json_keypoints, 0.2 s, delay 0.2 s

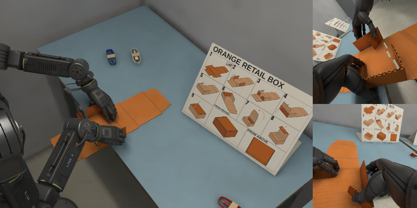R 398 -32 846, 14 41 -90, 86 -51 -9, 67, tips 14 -1 104, 18 79 105, 4 79 106, -10 80 102, -23 79 90. L 428 94 815, -7 -3 -100, -34 94 0, 81, tips 14 7 103, 17 -88 105, 3 -92 105, -10 -90 102, -24 -88 86. Base. Camera 95 -737 1878, 39 53 -75, 81 -59 0
{"right": {"points": [380.9, -81.5, 954.4, 360.5, -10.3, 850.3, 435.3, -54.5, 842.1], "thumb": [14.1, -1.1, 104.1], "index": [17.5, 78.9, 105.2], "middle": [3.6, 78.6, 105.6], "ring": [-10.4, 79.5, 102.2], "little": [-23.1, 78.9, 90.2]}, "left": {"points": [436.4, 97.1, 934.3, 411.2, 141.2, 814.6, 445.3, 46.6, 814.7], "thumb": [13.6, 6.5, 102.8], "index": [17.4, -87.6, 104.7], "middle": [3.4, -91.6, 104.8], "ring": [-10.4, -90.2, 102.3], "little": [-23.6, -88.2, 85.5]}, "base": [0.0, 0.0, 0.000]}

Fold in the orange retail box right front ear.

{"right": {"points": [398.7, -89.2, 954.2, 371.7, -22.1, 849.5, 448.9, -55.8, 842.2], "thumb": [14.8, 1.1, 105.0], "index": [17.6, 78.9, 105.2], "middle": [3.7, 78.4, 105.7], "ring": [-10.4, 80.0, 102.2], "little": [-22.9, 80.7, 89.2]}, "left": {"points": [437.7, 94.5, 925.2, 411.3, 137.2, 807.5, 441.4, 53.7, 804.0], "thumb": [13.1, 6.1, 102.9], "index": [17.4, -89.3, 104.7], "middle": [2.4, -77.7, 107.8], "little": [-23.5, -88.4, 85.7]}, "base": [0.0, 0.1, 0.000]}
